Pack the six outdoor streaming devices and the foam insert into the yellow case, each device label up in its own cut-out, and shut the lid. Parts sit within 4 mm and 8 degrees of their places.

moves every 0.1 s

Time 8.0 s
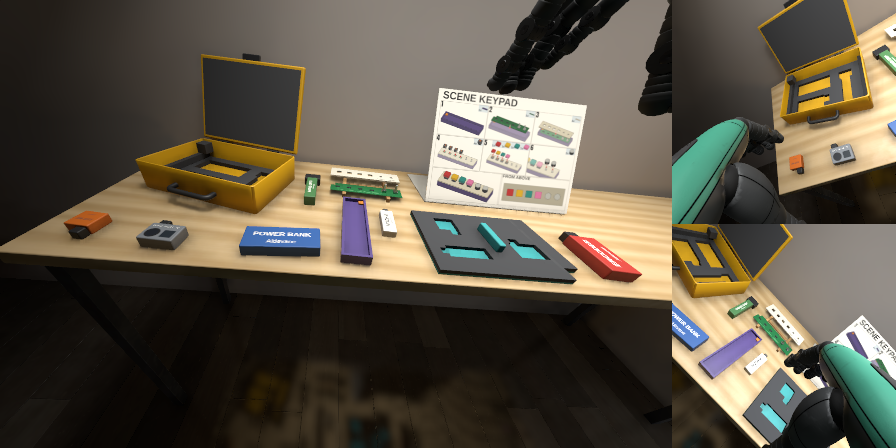C537 R544502301500600499477501597096t515488623i521606624m504606625r487607622l472604602e613494236 L426500297500600500522500402096t515512623i521394624m504394625r487393622l472396602e387503222

hold
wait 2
R500501500e502497499 L500501500e499497498
Re503494498 Le498495496
Re503492498 L500500500e498493495
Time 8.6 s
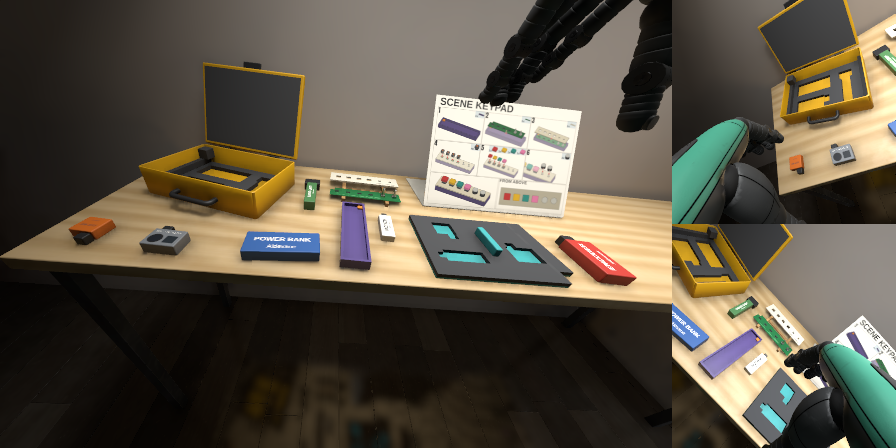C536 R543505302500600499476501597096t515488623i521606624m504606625r487607622l472604602e613495237 L425503299500600500522500403096t515512623i521394624m504394625r487393622l472396602e386505223

Re503492498 Le498493494
Re504491497 Le498492493
R500501500e505489497 Le498491493
R500501500e505487497 Le497489492
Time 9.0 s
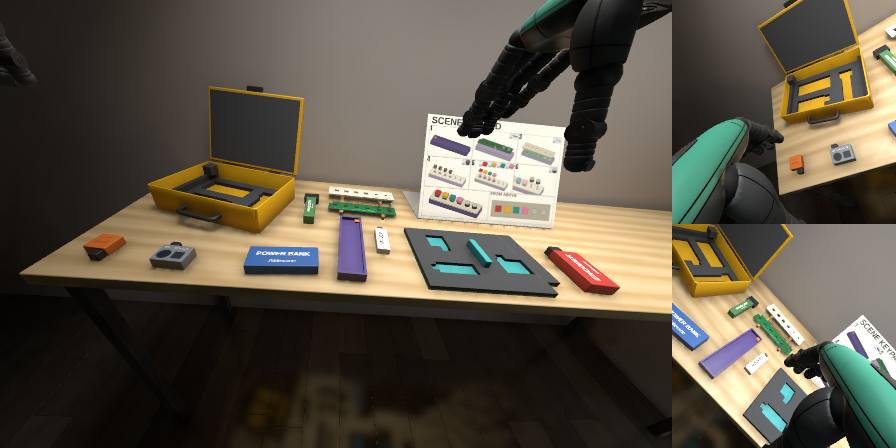C534 R542513306500600499476501597096t515488623i521606624m504606625r487607622l472604602e614499240 L424511302500600500523500403096t515512623i521394624m504394625r487393622l472396602e385509223

Re505486496 L500501500e497487491
R500501500e505485496 Le498486490
Re505483496 Le498485490
Re505482496 Le498484490
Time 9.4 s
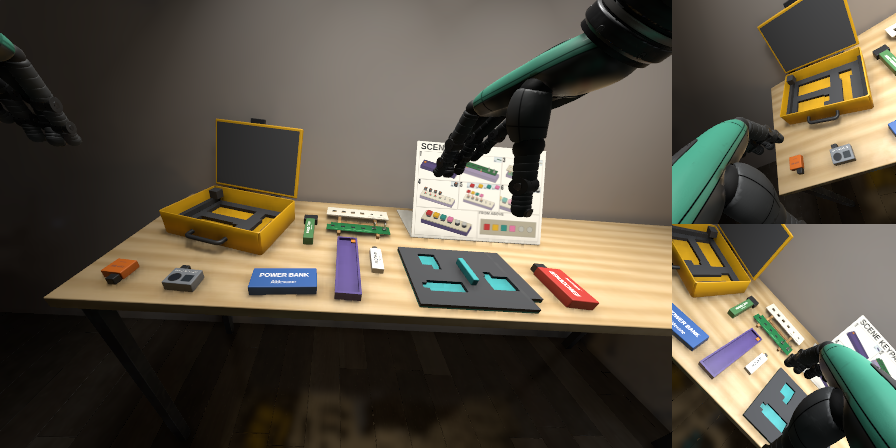C531 R541524312500600499476501597096t515488623i521606624m504606625r487607622l472604602e614504245 L423522308501600500523500403096t515512623i521394624m504394625r487393622l472396602e382514224

Re505481495 L499500500e498483490
Re504480495 Le499483490
Re504480496 Le499483490
Re504480496 Le499483491
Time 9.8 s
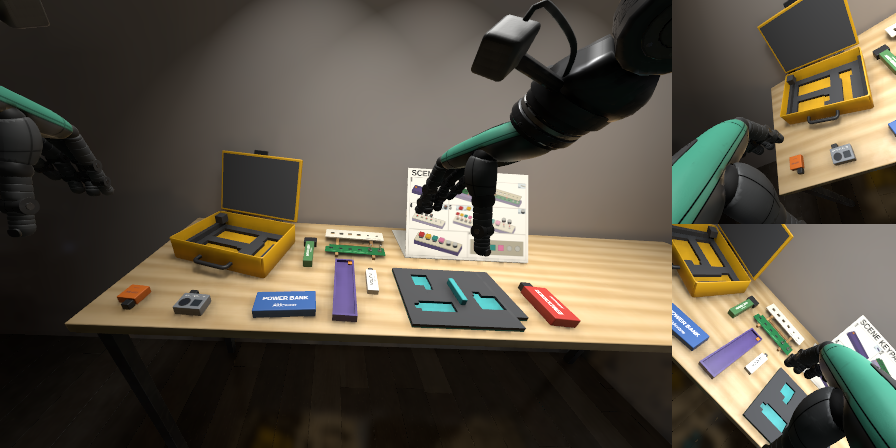C528 R539537319500600499476501597096t515488623i521606624m504606625r487607622l472604602e615508249 L421535314501600500523500403096t515512623i521394624m504394625r487393622l472396602e380520226

Re503480496 L500500501e500482491
Re503481497 Le500483492
R500500499e503481497 Le500484493
Re502479497 Le500483493
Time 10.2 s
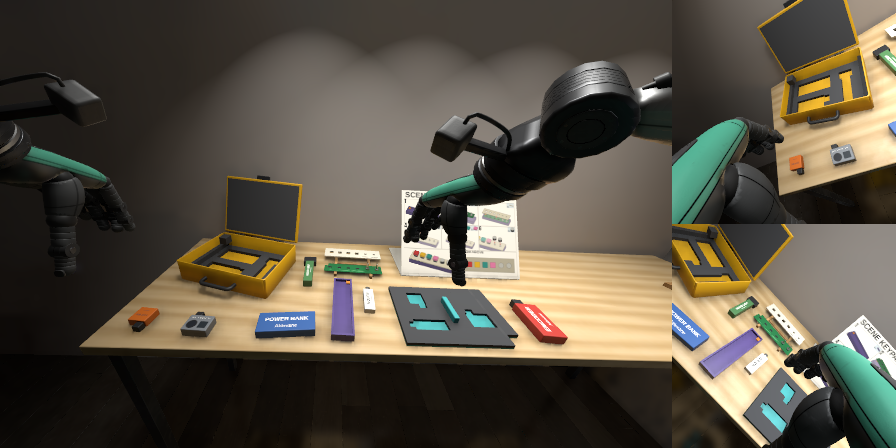C525 R537548324500600499475501597096t515488623i521606624m504606625r487607622l472604602e614511254 L419546319501600500523500403096t515512623i521394624m504394625r487393622l472396602e379524228

Re501478497 Le500483493
Re501479498 Le500483494
Re501479499 L500500500e500483494
Re500477499 Le501482494
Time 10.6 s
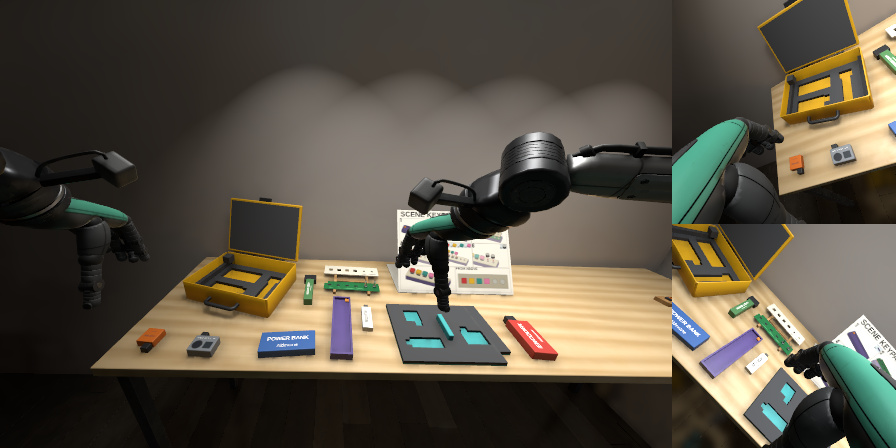C522 R536559330500600499475501597096t515488623i521606624m504606625r487607622l472604602e613513258 L418557324501600500524500403096t515512623i521394624m504394625r487393622l472396602e378528230

Re500477499 Le501482495
Re499477499 Le501483495
Re499479500 L499500500e501484496
R500499499e499480501 Le501484497
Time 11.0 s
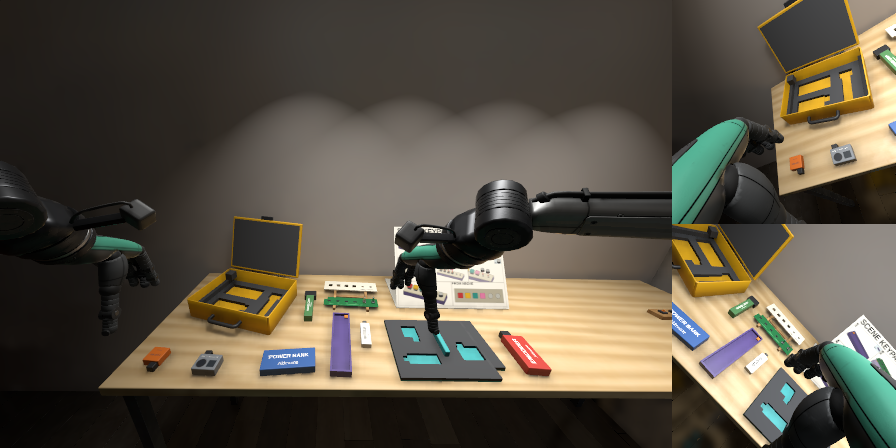C520 R535569334500600499475501597096t515488623i521606624m504606625r487607622l472604602e612513263 L417568328501600500524500403096t515512623i521394624m504394625r487393622l472396602e377530232

Re499479501 L500499500e501483497
Re498478502 Le501483497
Re498479503 L500499500e501484498
Re498483502 Le501487498
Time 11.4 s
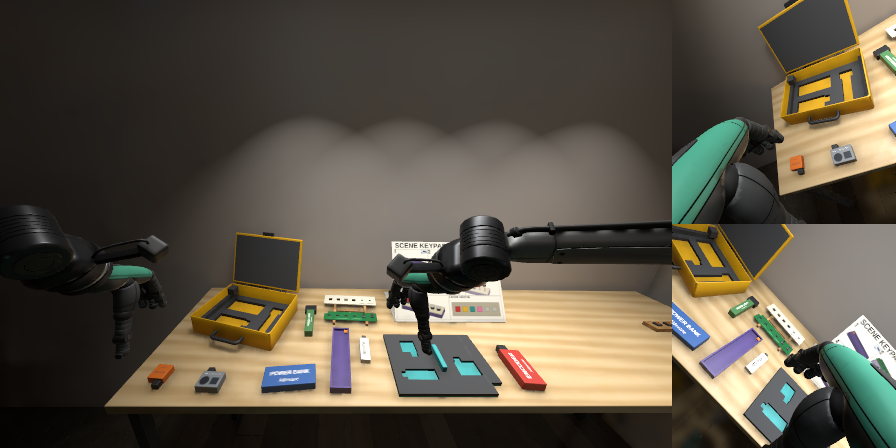C518 R534579338500600499475501597096t515488623i521606624m504606625r487607622l472604602e610514268 L416577332501600500524500403096t515512623i521394624m504394625r487393622l472396602e377533235

Re498487502 Le501490499
Re499491502 Le500493499
R500498500
Re499494501 Le500495500
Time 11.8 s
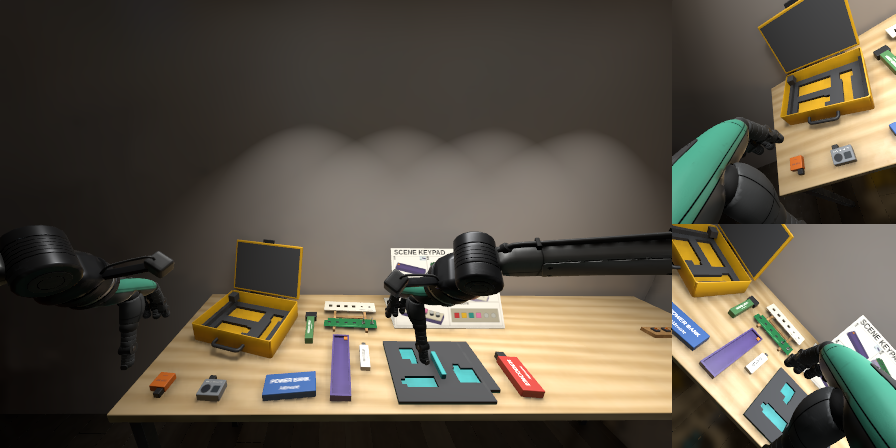C518 R533583339500600499475501597096t515488623i521606624m504606625r487607622l472604602e609513270 L415581333501600500524499403096t515512623i521394624m504394625r487393622l472396602e377533236

L500498500
R500497500 L500496500501500501500
L500500499
R500498500500499500500
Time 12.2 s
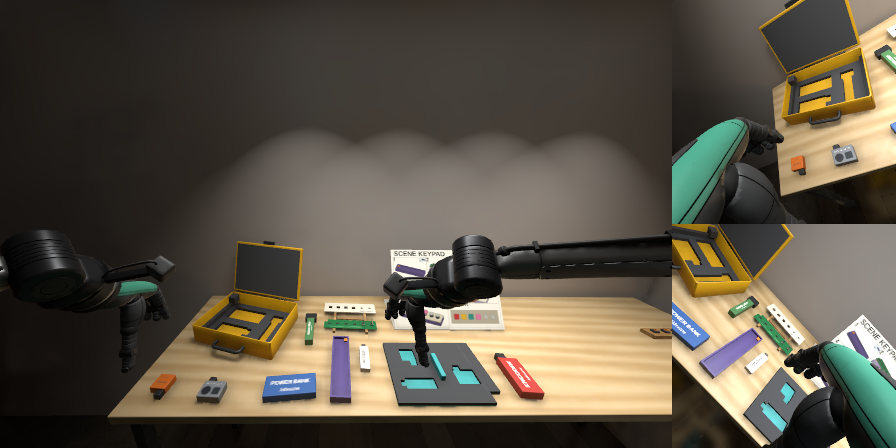C518 R533584339500600499475501597096t515488623i521606624m504606625r487607622l472604602e609513270 L415582334500600500524500403096t515512623i521394624m504394625r487393622l472396602e376534236

R500499500
R500499500500500500500
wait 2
Rr500497501
Ri501500500m501500500r500476499l501488505
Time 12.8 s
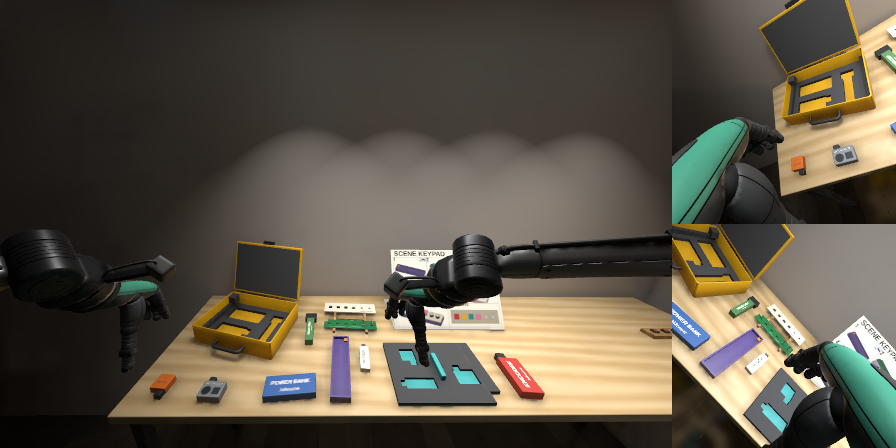C518 R533584339500600499475501597096t515488623i521606624m504606625r487606622l472604602e609513270 L415582334500600500524500403096t515512623i521394624m504394625r487393622l472396602e377534236

Ri502500500m502500500r501442481l505457504
Ri502500500r502441455l507438480
Rr503464451l505452456
Rl503480459
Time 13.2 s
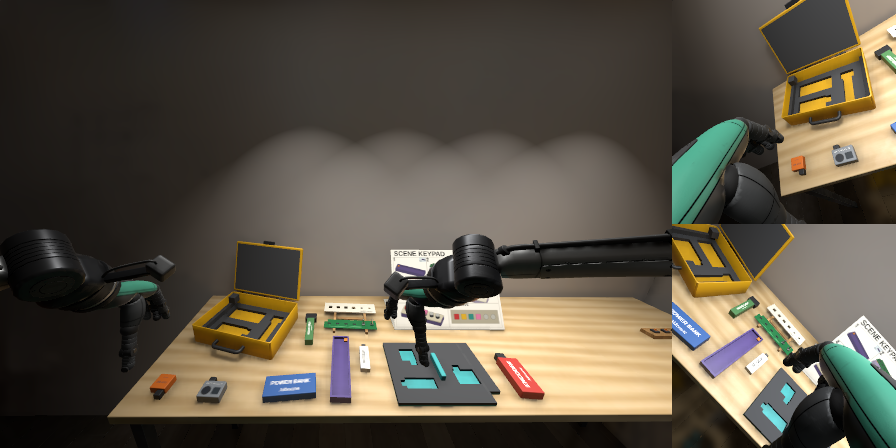C518 R533584339500600499475501597096t515488623i523606624m506606625r490540581l478540584e609513270 L415582334500600500524500403096t515512623i521394624m504394625r487393622l472396602e376534236

hold
Rr500500497l500501492
Rr500500498
Rr500500498 Li499500500m500510500r500504501
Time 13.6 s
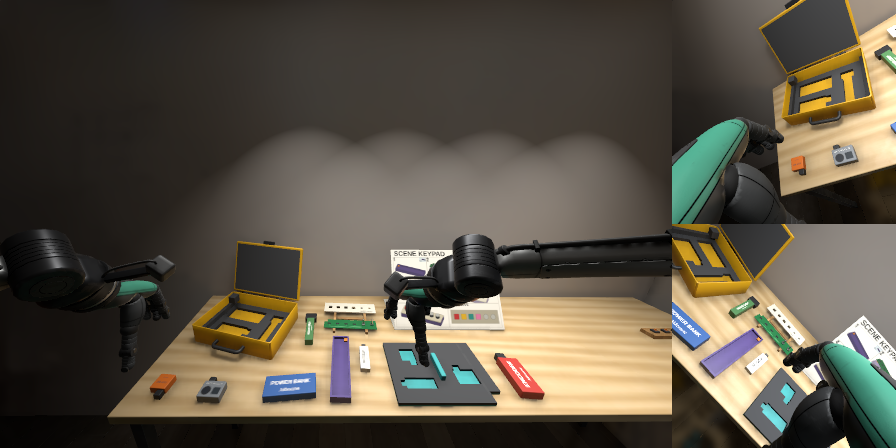C518 R533584339500600499475501597096t515488623i523606624m506606625r490539569l479539561e609513270 L415582334500600500524500403096t515512623i521394624m504394625r487393622l472396602e376534236

Rr500500498 Li497500500m500534493r500524499l501512505
Rr500500498 Li495500500m501554471r501557481l504543504
Li495500500m502548457r502558455l507562480
Rr500501499 Lm502525463r503536450l505548456
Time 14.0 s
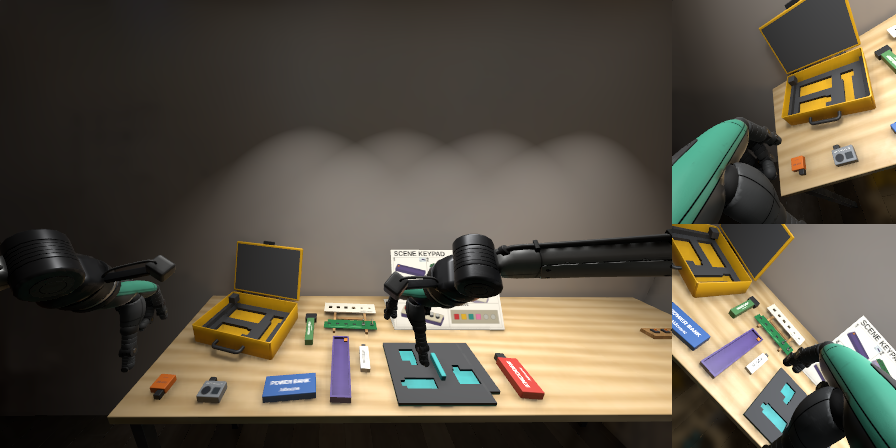C518 R533584339500600499475501597096t515488623i523606624m506606625r490539567l478539560e609513270 L415582334500600500524500403075t515512623i516395624m505449597r488450601l476442604e377534236

Rr500501499 Lm501507481r501510469l502520458
Lm500502493l500501477
Lm500500495r500500498l501500495
Lm500500496r500500498l501500498
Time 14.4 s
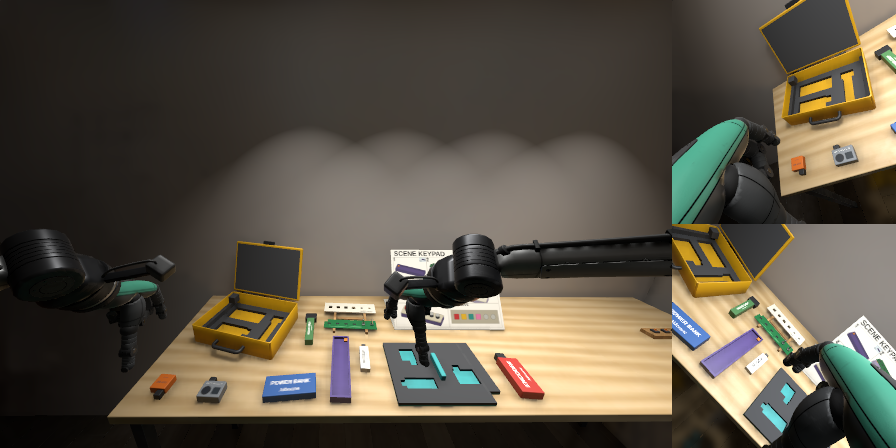C518 R533584339500600499475501597096t515488623i523606624m506606625r490540566l478539560e609513270 L415582334500600500524500403072t515512623i515395624m506457577r490460570l478461562e376534236

Ll501500498
Lr500500498
Lr500500498
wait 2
R504504501500496500500t500501500i500497501m500499500 L500507497t500499500i500504501r500499499
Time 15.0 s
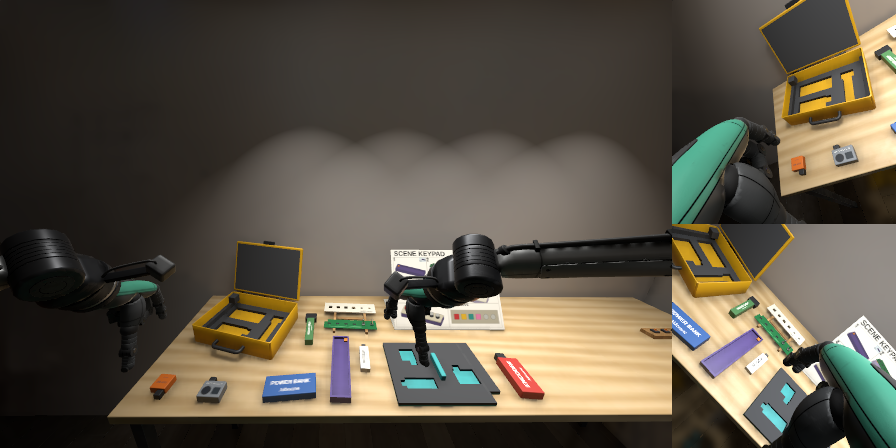C518 R533584339500600499475501597096t515488623i523606624m506606625r490540566l478539560e609513270 L415582334500600500524500403072t515512623i515395624m506456574r490461567l479461560e376534236

R510510502500490500500t500505501i500493501m500495500 L500515493500499500500t500495502i500507502
R519517505500482500500 L499528486500498500500
R525524506500476500500t500506501m500495500e523540489 L499538481500498500500t500495501i500504501e495511487
R528531508500472500500t500504501m500499500 L498544478500498500500t500492502i500507502m500500499r500500499l500499499
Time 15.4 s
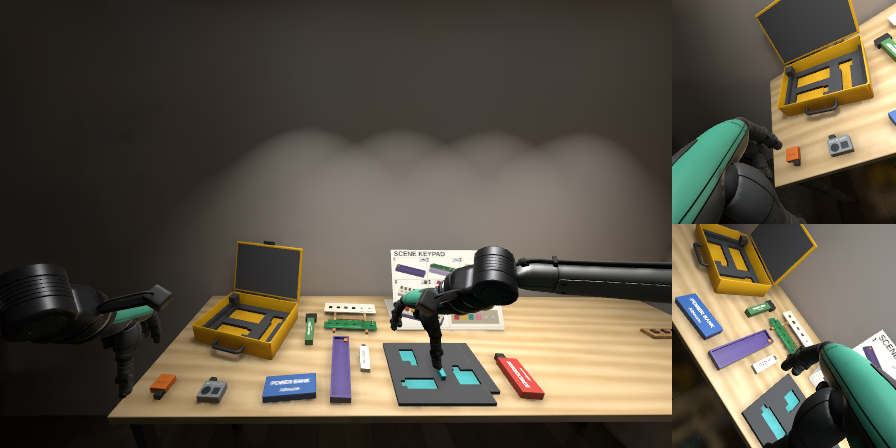C518 R540591341500600499453501588091t515493624i523598625m506601625r490540566l478539560e616526267 L415593328500600500526500403063t515507624i515401626m506456574r490460566l479461560e375538232

R527535509501469500500t500510502i500496501m500496500r500500498l501501498 L498546477500497500500t500499500i500501500m500500499l500499500
R526538511501469499500t500502500i500499500m500499500r500500499l500500499 L498549477t500495501i500505501m500500499r500500499l500500499
R526539513501470499500t500505501i500497501m500497501r500500499l500500499e503572502 L498547478500498500500t500490501i500510501m500500497r500500497l500500497
R527542513500470499500t500496499i501502500m501500500r500500501l500500501e495583503 L498548477500497500500t500485502i500515501
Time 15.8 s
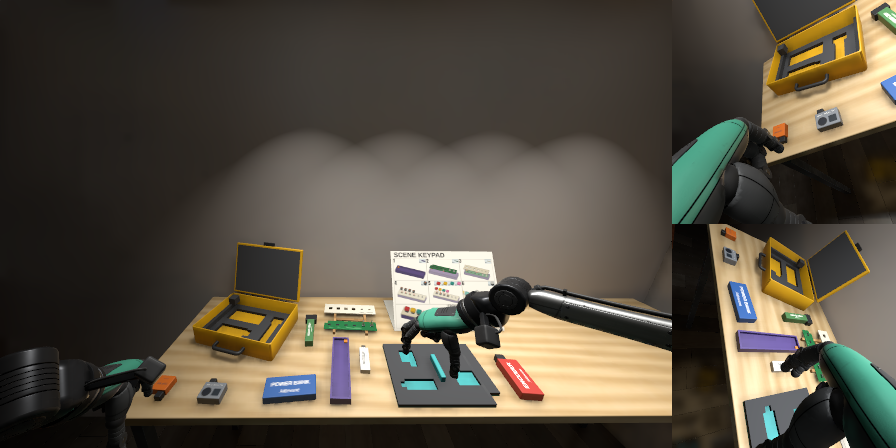C518 R552607346500600500419500559083t515499625i523596626m506599626r490540565l478539559e621550266 L414614319500600500529500404052t515500626i515409627m506456573r490460565l479461558e373545227

R527543513500469499500t500496499 L498548477500497500500t500504499i500495499m500500502r500500501l500500501
R526542513500468499500i500502499 L498545478500498500500t500510498i500487498m500500503l500500502
R525542513500469499500 L498543479500498500500e500510497
R524540513501470499500 L499533484r500500501l500500501
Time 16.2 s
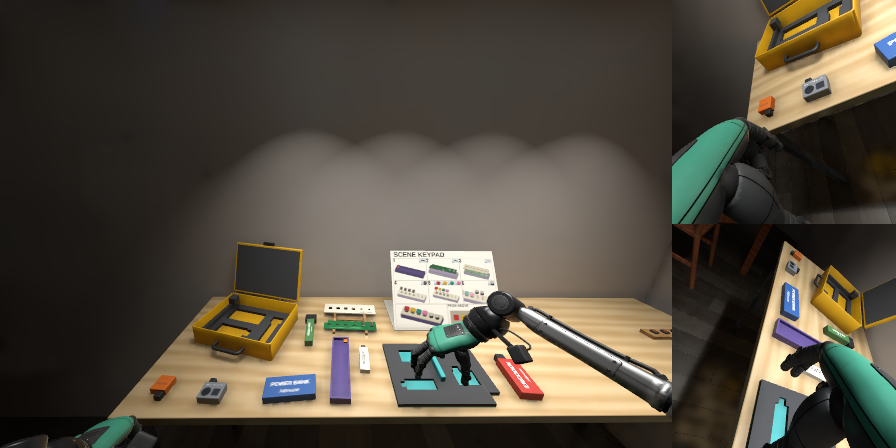C518 R563625352499600499402499518088t515495624i524598625m507599625r490540566l479539560e612576272 L413633309500600500532500405059t515503625i515403626m506456574r490460565l478461559e372551224

R523538512501472499500 L499522489500499500500
R519529509500478499500 L499511494
R514519506500485499500
R508509503501492498500
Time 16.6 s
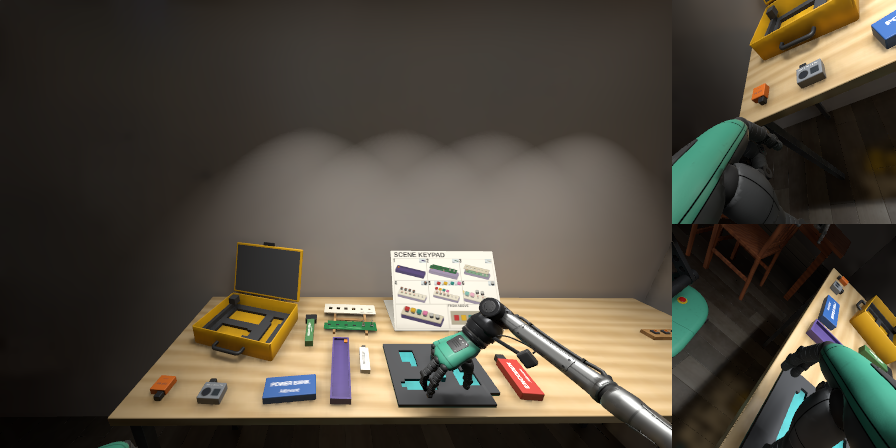C518 R570638355499600500401498485088t515495624i523598625m507599625r490540566l479539560e602583281 L413639306501600500533500406060t515505624i515402626m506456574r490460566l478461559e372552223

hold
R501499500500500499500
hold
hold
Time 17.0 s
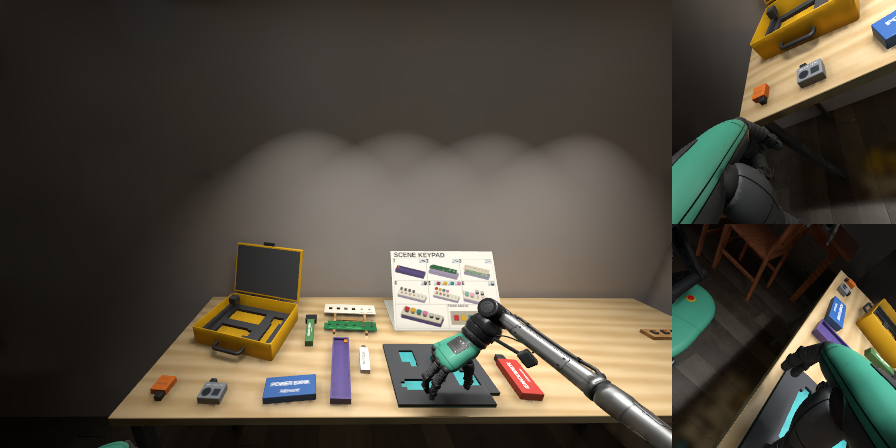C518 R571639356500600500402500482088t515495624i523598625m507599625r490540566l479539560e601583282 L413639306501600500533499406060t515505624i515402626m506456574r490460566l478461559e372552224

hold
B504497497
B510490490
B518482483
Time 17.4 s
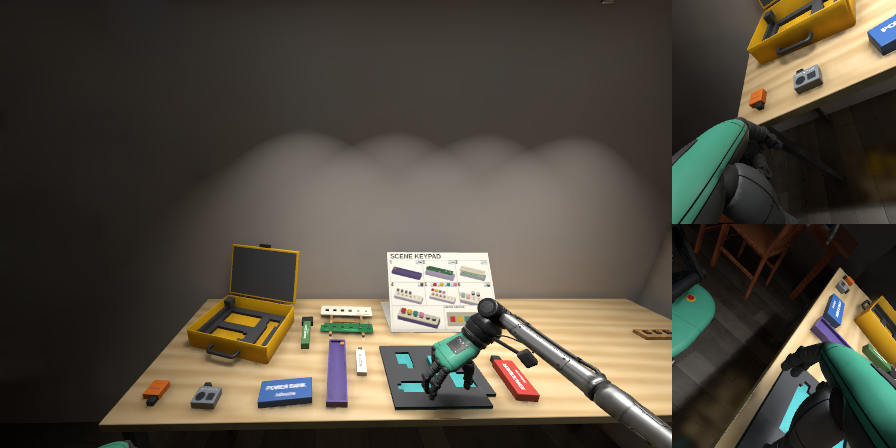C517 R571638356500600500402500482088t515495624i523598625m507599625r490540566l479539560e601583283 L414639306501600500533500406060t515505624i515402626m506456574r490460566l478461559e373552223

R503503504 B525475477
B531469471
B535465467
B537462464
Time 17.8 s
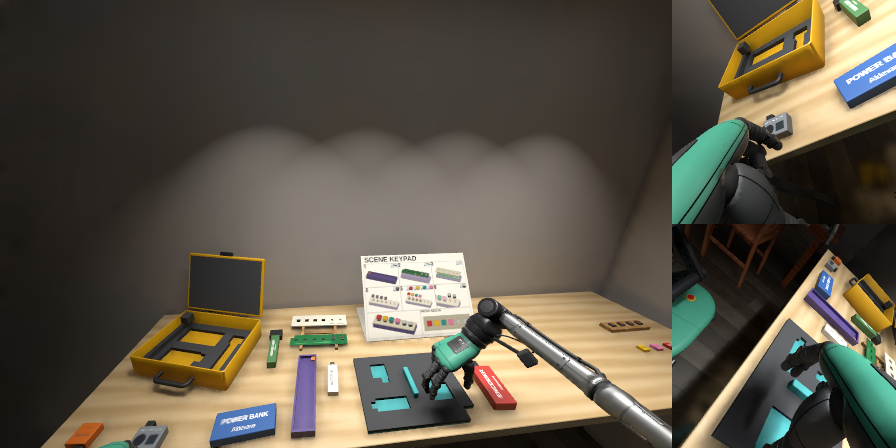C518 R571639356500600500402500483088t515495624i523598625m507599625r490540566l479539560e599583281 L413639306501600500533499406060t515505624i515402626m506456574r490460566l478461559e371552219

B538461463
B537462464
L501500500 B535465467
B531469471
